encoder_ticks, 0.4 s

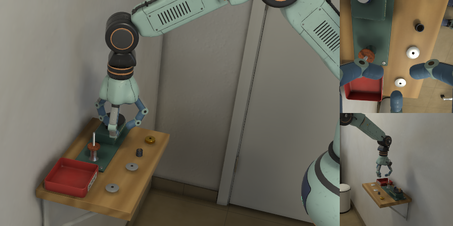R joints -21 34 78 -3 60 -138, 529 211 107, -1 0 -100, -95 33 1, 40, tips 0 -27 132, 24 14 133, -24 14 133. Torso joints 262. Camera 141 1182 780, 22 -83 -51, -95 -31 9
1805,2436,2936,2011,2732,476,40,0,-27,132,24,14,133,-24,14,133,262

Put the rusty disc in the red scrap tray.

1821,2548,2742,2016,2814,617,40,0,-27,132,24,14,132,-24,13,132,262
